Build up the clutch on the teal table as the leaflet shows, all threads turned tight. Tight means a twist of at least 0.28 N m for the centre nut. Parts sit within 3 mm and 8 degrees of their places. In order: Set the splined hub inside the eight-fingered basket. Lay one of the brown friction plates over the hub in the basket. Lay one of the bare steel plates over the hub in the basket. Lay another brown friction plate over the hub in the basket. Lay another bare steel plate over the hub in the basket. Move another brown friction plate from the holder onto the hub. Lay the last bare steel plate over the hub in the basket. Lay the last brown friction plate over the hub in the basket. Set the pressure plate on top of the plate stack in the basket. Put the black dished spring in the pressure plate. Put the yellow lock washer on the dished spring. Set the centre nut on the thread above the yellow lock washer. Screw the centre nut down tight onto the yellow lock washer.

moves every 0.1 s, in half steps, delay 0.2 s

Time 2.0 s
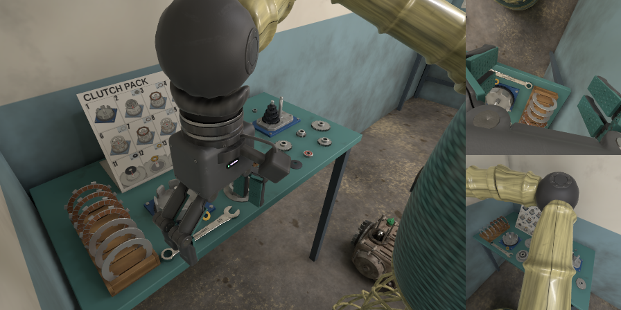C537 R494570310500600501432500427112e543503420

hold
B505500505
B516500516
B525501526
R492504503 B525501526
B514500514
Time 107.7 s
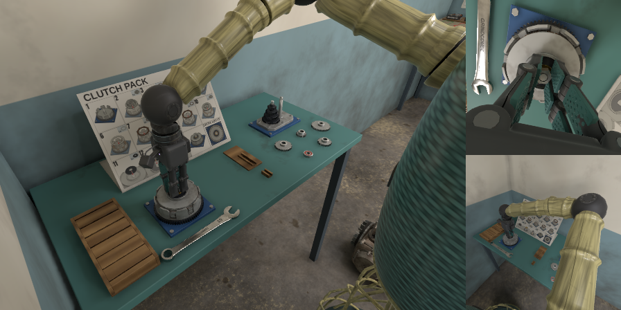C537 R461621383500600500451500587015e544512453

R499498503502608499500
R499498503502608499500
R499498503502606499500
R499498503502608499500e495450450
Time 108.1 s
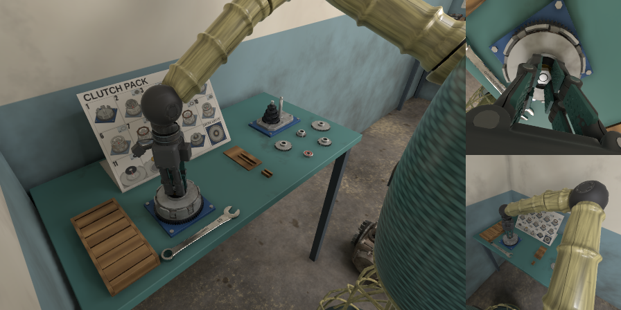C537 R461622383500600499531501595015e544503446

R499496503502612499500
R498496504502612499500
R498496504502612499500
R498496504502598499500e495454436
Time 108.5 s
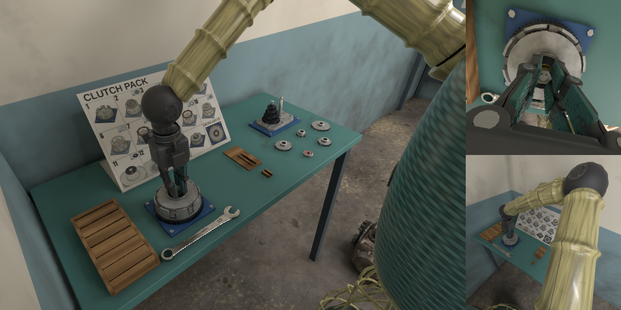C537 R461622383500600499591501541015e543493436

R498496504502578499511
R498496504502550499500
R498496504503522501500
hold
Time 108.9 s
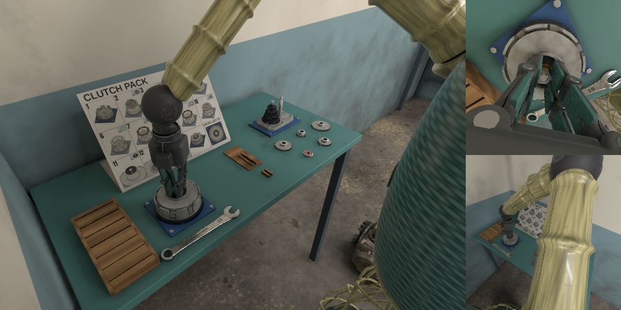C537 R461622383500600499598500481016e542487427

hold
R502500499500478500500
R502500499500446500500
R500502500500418500500
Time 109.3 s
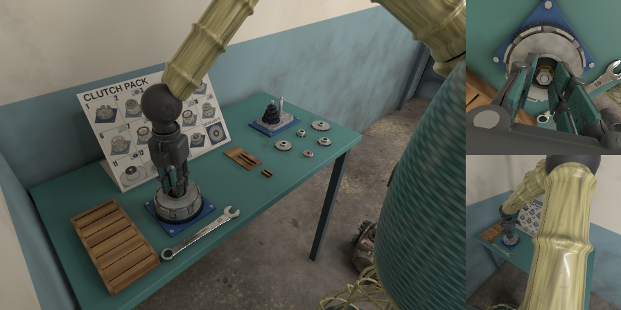C537 R461621384499600500596501473026e542486426

R500502500500398500500
R500500500500392500500
R500500500500390500500e503546551
R502500499500390500500
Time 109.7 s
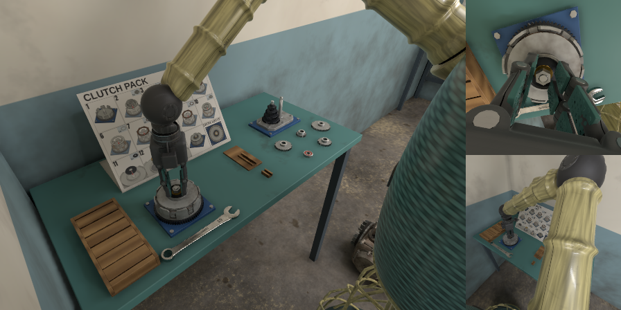C537 R461621384500600500596500528026e543492435

R501500497498392501500
R499502498498394501500
R500502500500394500500
R502500499500394500500e502538528
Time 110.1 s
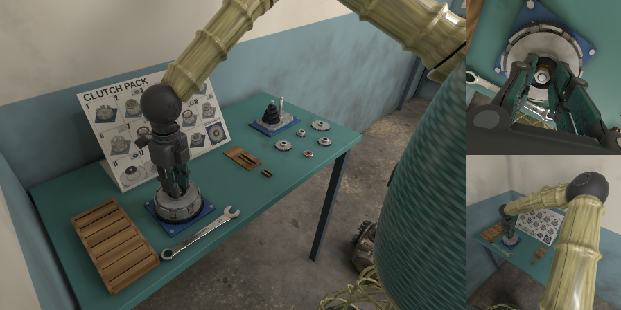C537 R461621384500600500534500594026e544505448

R500500500498394501500
R499500498498394501500
R500502500501396502500
R500500500501398502500
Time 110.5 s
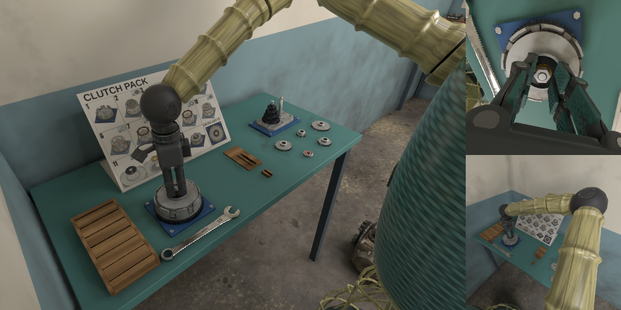C537 R461621384500600500464500593026e544512453

R501498497500398500500
R502500499500400500500
R500502500500400500500
R500502500498398501500
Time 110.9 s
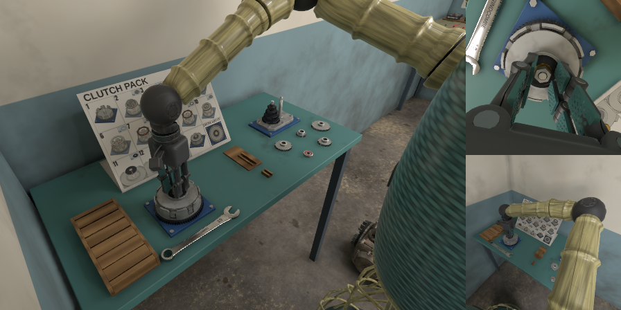C537 R461621384500600500409500540026e545520458

R500500500498398501500
R502500499500400500500
R501500497501400502500
R499500498500398500500
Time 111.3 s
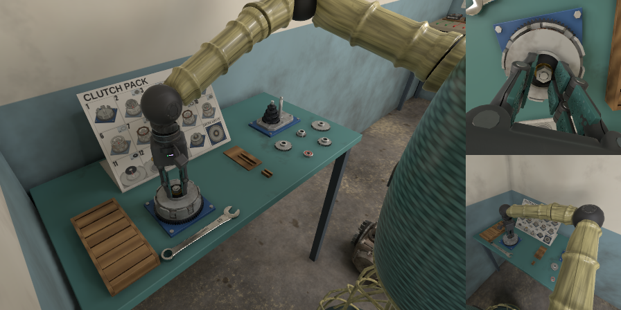C537 R461621384500600500406500465026e545526461

R500500500500398500500
R500500500500398500500
R500500500498402501500
R500500500500418500500
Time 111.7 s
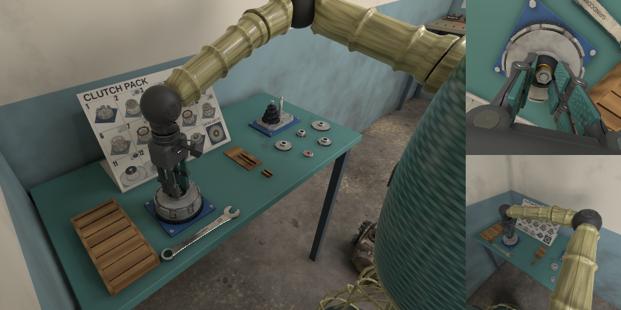C537 R461621384500600500467500406026e545533463

R500500500501438502474
R501500497501466502500
R501500497500490500500
hold
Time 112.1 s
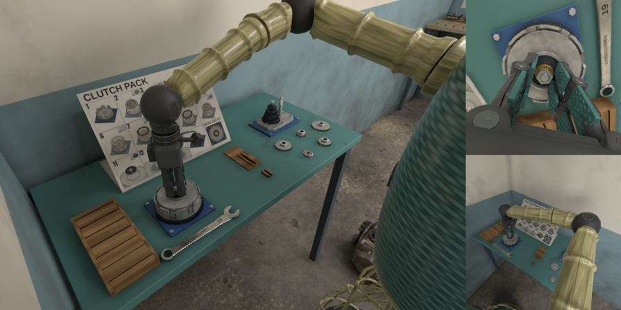C537 R461621384500600500522500402020e546535464

hold
hold
R500498500500534500500
R500500500500568500500
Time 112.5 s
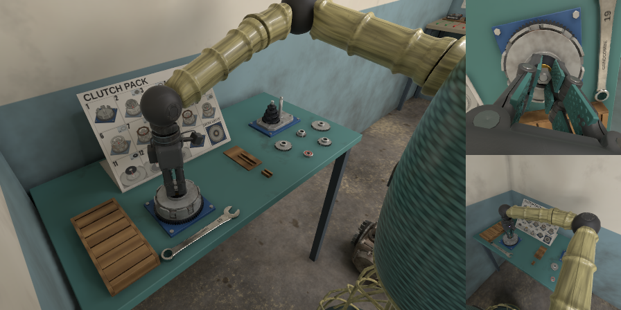C537 R461622383500600500523500403016e546535464

R501500502500588500500
R499498503500598500500
R499498503502600499500
R499498503502600499500
